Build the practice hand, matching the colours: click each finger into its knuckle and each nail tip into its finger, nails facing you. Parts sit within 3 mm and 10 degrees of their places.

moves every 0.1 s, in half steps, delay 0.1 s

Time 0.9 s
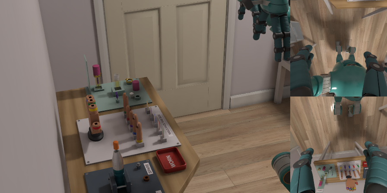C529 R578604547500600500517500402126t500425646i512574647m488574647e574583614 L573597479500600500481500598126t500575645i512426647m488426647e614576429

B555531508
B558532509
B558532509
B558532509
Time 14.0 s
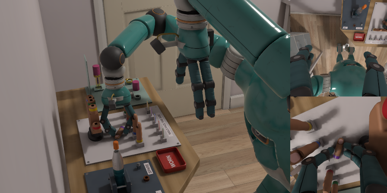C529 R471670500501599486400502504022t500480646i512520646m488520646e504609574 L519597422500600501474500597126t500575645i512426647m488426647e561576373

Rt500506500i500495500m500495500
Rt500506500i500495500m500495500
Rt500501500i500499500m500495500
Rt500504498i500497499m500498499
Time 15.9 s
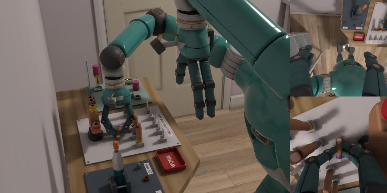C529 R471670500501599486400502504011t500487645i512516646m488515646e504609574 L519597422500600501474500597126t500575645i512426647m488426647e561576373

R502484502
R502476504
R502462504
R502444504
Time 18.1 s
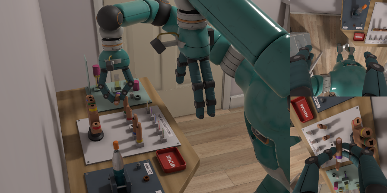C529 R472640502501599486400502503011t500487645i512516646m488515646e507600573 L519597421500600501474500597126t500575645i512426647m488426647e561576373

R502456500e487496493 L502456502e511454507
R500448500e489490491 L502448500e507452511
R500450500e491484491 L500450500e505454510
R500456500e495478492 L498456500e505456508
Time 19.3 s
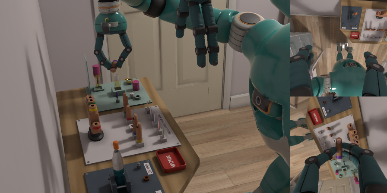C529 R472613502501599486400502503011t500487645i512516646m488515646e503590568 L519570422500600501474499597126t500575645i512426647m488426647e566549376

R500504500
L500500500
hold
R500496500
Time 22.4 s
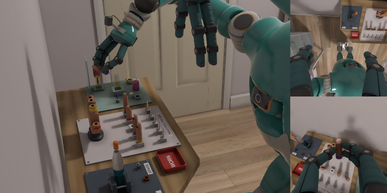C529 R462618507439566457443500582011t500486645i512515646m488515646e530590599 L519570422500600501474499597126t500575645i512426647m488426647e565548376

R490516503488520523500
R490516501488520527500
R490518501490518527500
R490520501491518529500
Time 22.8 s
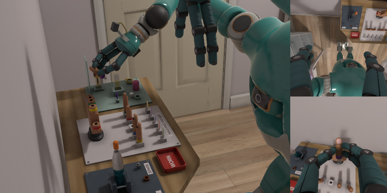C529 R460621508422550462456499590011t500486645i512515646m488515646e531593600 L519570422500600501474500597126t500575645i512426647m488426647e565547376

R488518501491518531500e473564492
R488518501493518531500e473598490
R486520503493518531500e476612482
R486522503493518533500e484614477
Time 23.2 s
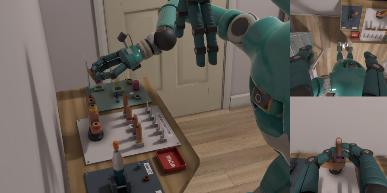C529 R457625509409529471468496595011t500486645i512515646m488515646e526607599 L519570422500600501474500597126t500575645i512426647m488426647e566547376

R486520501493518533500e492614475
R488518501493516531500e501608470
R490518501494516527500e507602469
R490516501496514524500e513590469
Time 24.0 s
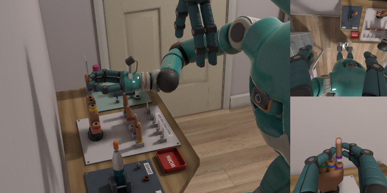C529 R452633510401491491491497600011t500486645i512515646m488515646e527648587 L519570422500600501474500597126t500575645i512426647m488426647e566547376

hold
hold
hold
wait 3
R500502502500496500500e509500507
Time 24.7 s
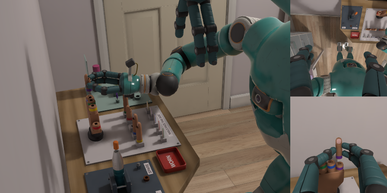C529 R452633510401489492492497600011t500486645i512515646m488515646e528650586 L519570422500600501474500597126t500575645i512426647m488426647e566547376

R498504502500492498500e515500515
R498504504500488498500e520498520
R498504504500486498500
R498504502500488498500e520496518
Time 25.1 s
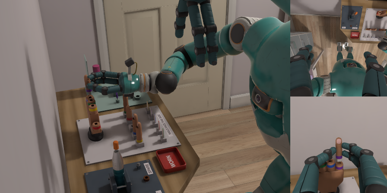C529 R451634510402490485486497599011t500486645i512515646m488515646e531650589 L519570422500600501474500597126t500575645i512426647m488426647e566547376

R498504502500490498500
Re515508507
R500502502500498500500e512516499
R500500500e508512497
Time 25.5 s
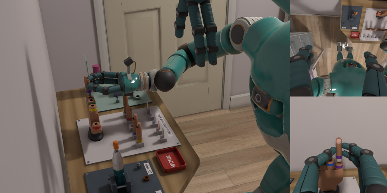C529 R451635511403491480480497598011t500486645i512515646m488515646e534650592 L519570422500600501474500597126t500575645i512426647m488426647e566547376

hold
hold
hold
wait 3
R500500498e502508496
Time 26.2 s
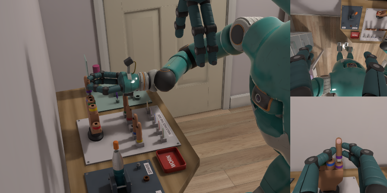C529 R451634511403491479480497598011t500486645i512515646m488515646e535651591 L519570422500600501474500597126t500575645i512426647m488426647e566547376

R500502498e505518491
R500504498e509522491
R500504500e511520491
R500506500e511518491
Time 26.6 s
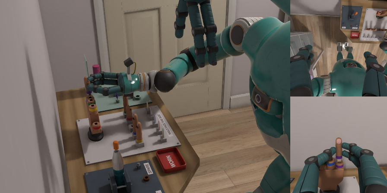C529 R451635510403491479480497598011t500486645i512515646m488515646e536654590 L519570422500600501474500597126t500575645i512426647m488426647e566547376

R500508500e511520491
R500508500e513520491
R500508500t500511496i500490496m500489496e511518491
R500506500
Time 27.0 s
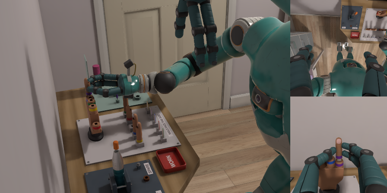C529 R451636510403491479480497598011t500486645i512515646m488515646e539659588 L519570422500600501474500597126t500575645i512426647m488426647e566547376

hold
hold
hold
R502506500t500518492i500486495m500485494e507510493
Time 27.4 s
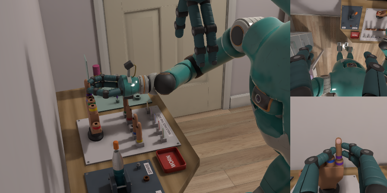C529 R451637510403491479480497598011t500486646i512514646m488514646e540660588 L519570422500600501474500597126t500575645i512426647m488426647e566547376

R502510500t500521490i500484493m500483492e515520489
R500510500t500522489i500483493m500482492e515522489
R500512500e513518489
R500514500500502498500e513518489
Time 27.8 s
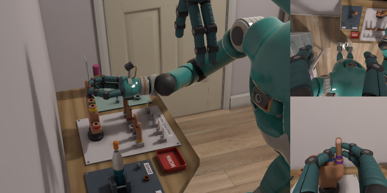C529 R451638510403490479480497598010t500487645i512514646m488514646e542663586 L519570422500600501474500597126t500575645i512426647m488426647e566547376

R498516500e515518489
R498518500
R500516500
R498512500
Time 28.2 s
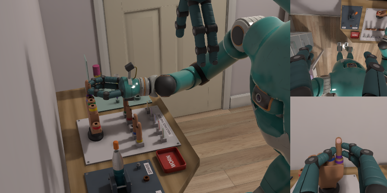C529 R451638510403489480480497598010t500487645i512514646m488514646e544666584 L519570422500600501474499597126t500575645i512426647m488426647e566547376

R498508500e505510493
R500504500e509514489
R500500500e505512491
Re502506496
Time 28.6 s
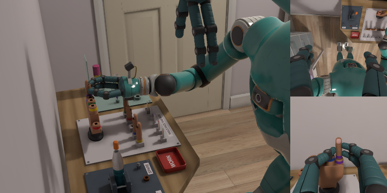C529 R451638510402490480480497598010t500487645i512514646m488514646e545668583 L519570422500600501474500597126t500575645i512426647m488426647e566547376

hold
hold
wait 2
R500500500e504506496
Re507510491
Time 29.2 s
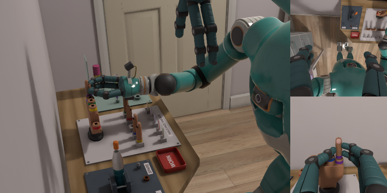C529 R451638510402491480480498598010t500487645i512514646m488514646e545668582 L519570422500600501474500597126t500575645i512426647m488426647e566547376

R500498500
hold
R500500500
hold
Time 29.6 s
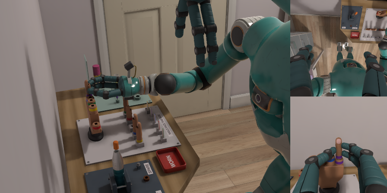C529 R451638510402491480480498598010t500487645i512514646m488514646e546670581 L519570422500600501474500597126t500575645i512426647m488426647e566547376

hold
R500498500e504506496
Re507510491
hold
hold
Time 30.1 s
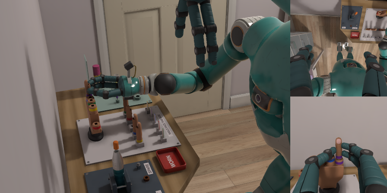C529 R451638510402491480480498598010t500487645i512514646m488514646e547671580 L519570422500600501474500597126t500575645i512426647m488426647e566547376

hold
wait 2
R500498500
R500496500
hold
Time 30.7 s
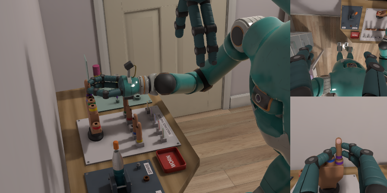C529 R451638510402491480480498598010t500487645i512514646m488514646e547671580 L519570422500600501474500597126t500575645i512426647m488426647e566547376

hold
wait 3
R500496500
R500490500
R500488500
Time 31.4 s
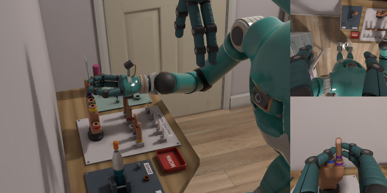C529 R451637510402491480480498598010t500487645i512514646m488514646e546671580 L519570422500600501474500597126t500575645i512426647m488426647e566547376

R502490500
hold
Ri500485494m500482492
R500502500
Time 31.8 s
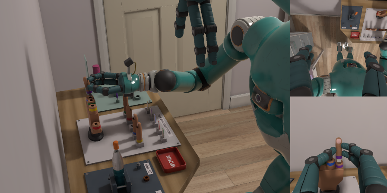C529 R451635510402491480480498598010t500487645i512513646m488514646e545670580 L519570422500600501474500597126t500575645i512426647m488426647e566547376

R500506500
R500508500i500487495m500481491
R500510500
R500512500
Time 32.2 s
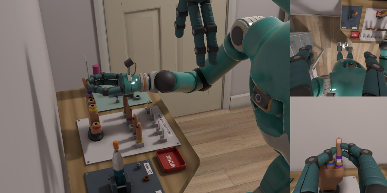C529 R451635510402490480480497598008t500487645i512512645m488514646e546670580 L519570422500600501474500597126t500575645i512426647m488426647e566547376

R500514500
hold
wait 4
R500510500t500519491i500489496m500482492
R500508500t500517492i500491496m500483492
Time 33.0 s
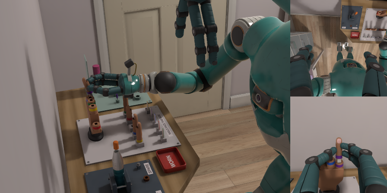C529 R451635510403490480480497598008t500487645i512512645m488514646e546671580 L519570422500600501474500597126t500575645i512426647m488426647e566547376

R500506500t500516493i500492497m500484493
Rt500515493
R500504500i500493497m500485493
Rt500514494
Ri500493498
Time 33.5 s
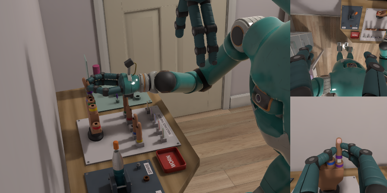C529 R451635510402491480480497598009t500487645i512512645m488515646e546671580 L519570422500600501474500597126t500575645i512426647m488426647e566547376

hold
Ri500505499
hold
hold
Rt500512495i500505500m500489496
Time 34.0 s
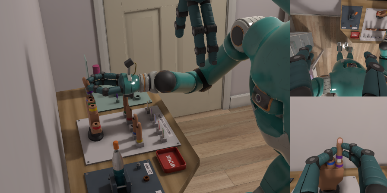C529 R451635510402491480480497598009t500489645i512515644m488516646e546671580 L519570422500600501474500597126t500575645i512426647m488426647e566547376

Ri500507501
Ri500508501m500487495
hold
hold
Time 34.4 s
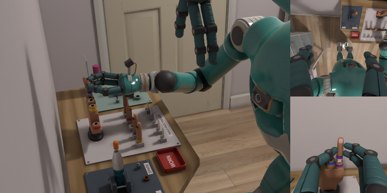C529 R451635510402491480480497598012t500490645i512522645m488517646e546671580 L519570422500600501474500597126t500575645i512426647m488426647e566547376

hold
hold
R500504500500500498500
R500504500501500494500
R502504502501500492500
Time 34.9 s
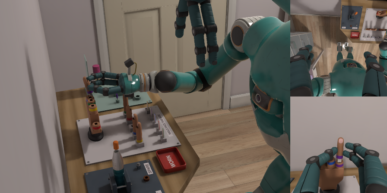C529 R452635510402491480480498598013t500490645i512524645m488517646e546671580 L519570422500600501474500597126t500575645i512426647m488426647e566547376

R502504502501500492500
R502504502503500492500
R502504502503500490500
R502504502501500492500e489486511
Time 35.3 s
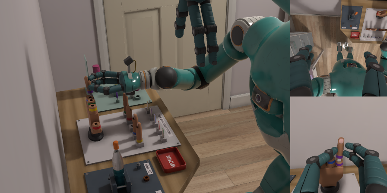C529 R452635510402497480480497598013t500490645i512524645m488517647e544669581 L519570422500600501474500597126t500575645i512426647m488426647e566547376

R502504502501500494500
hold
hold
R500504500500500498500
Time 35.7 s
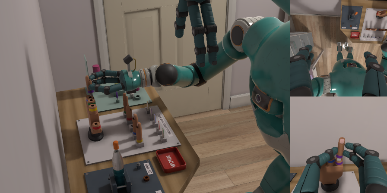C529 R452635511402501480480497598013t500491644i512524645m488517647e542666583 L519570422500600501474500597126t500575645i512426647m488426647e566547376

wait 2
Rt500498501i500498502m500499500
hold
Rt500498501i500497501m500499500
R500502500i500495500
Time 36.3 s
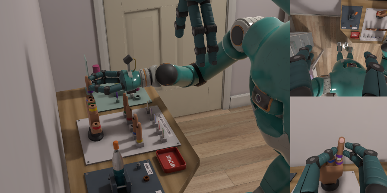C529 R452636511402501480480497598015t500488646i512523647m488518647e542666583 L519570422500600501474500597126t500575645i512426647m488426647e566547376

Ri500494500
hold
Rt500504499i500499500m500497499
Rt500509496i500496498m500493498
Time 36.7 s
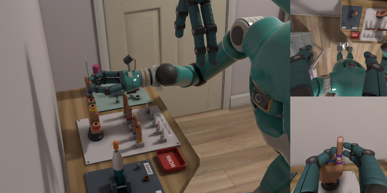C529 R453636511402501480480497598014t500487646i512519647m488517647e542666583 L519570422500600501474500597126t500575645i512426647m488426647e566547376

Rt500514494i500493497m500490497
Ri500490496m500489496
Rt500513494
R500500500m500489496
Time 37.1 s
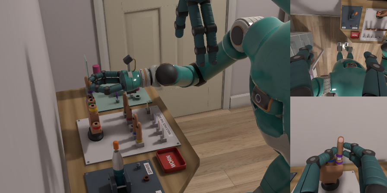C529 R452636511402501480480497598011t500490645i512519646m488516647e542666583 L519570422500600501474500597126t500575645i512426647m488426647e566547376

hold
R500498500
R500496500
R500496498504500502500t500511495i500494498
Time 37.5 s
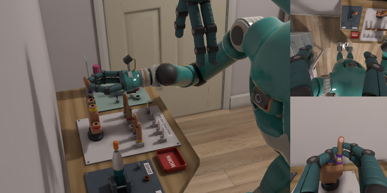C529 R452636511402501480480497598008t500491645i512517645m488517647e542666583 L519570422500600501474500597126t500575645i512426647m488426647e566547376

R498498496507500505500
R498502496509500505500
R498502498509498505500
R498500498
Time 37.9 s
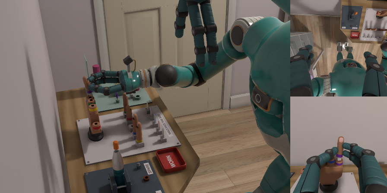C529 R452635510402499480480492598008t500491645i512517645m488517647e541666582 L519570422500600501474500597126t500575645i512426647m488426647e566547376

R498500500502500502500
Rm500488495
hold
hold
hold
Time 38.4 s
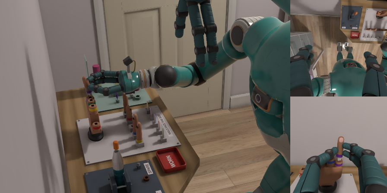C529 R452635510402498479479490597008t500491645i512517645m488516647e541666583 L519570422500600501474500597126t500575645i512426647m488426647e566547376

Rt500507497i500498499m500490496
hold
hold
R502500498500508504500i500497500
R502502496501516508500
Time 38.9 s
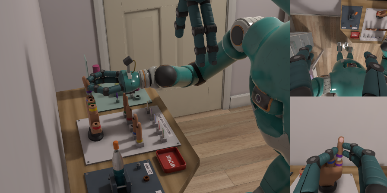C529 R452635510402498480480489597009t500491645i512517645m488516647e541666583 L519570422500600501474500597126t500575645i512426647m488426647e566547376

R499502494501522510500e498534452
R499502494501524512500
R501502494501524512500
R502502496501522512500
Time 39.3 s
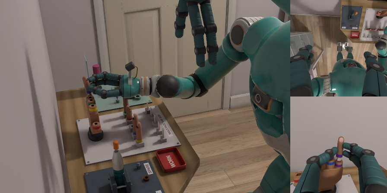C529 R452636509401490496497488599009t500491645i512517646m488516647e541673573 L519570422500600501474500597126t500575645i512426647m488426647e566547376

R500500496501516508500
R500500498500510504500
hold
hold
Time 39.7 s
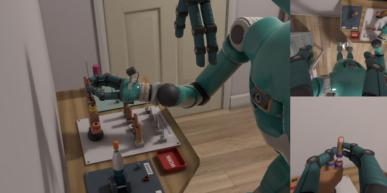C529 R452635509401485507509487599009t500490645i512517646m488516647e542677564 L519570422500600501474500597126t500575645i512426647m488426647e566547376

R500500498
hold
hold
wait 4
R500502502503504506500
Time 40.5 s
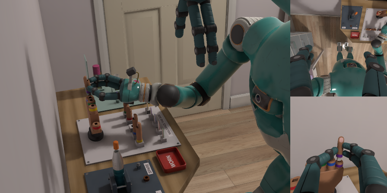C529 R452635509401485507509487599009t500490645i512517646m488516647e542677564 L519570422500600501474500597126t500575645i512426647m488426647e566547376

R502504502505506510500
hold
R500502500502502502500
R500504500
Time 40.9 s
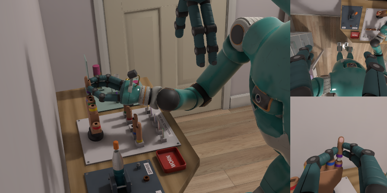C529 R452636509402481509512486598009t500490645i512517646m488516647e543678563 L519570422500600501474500597126t500575645i512426647m488426647e566547376

R500504500
R500504500
R500504500e498498504
R500504500e498498504
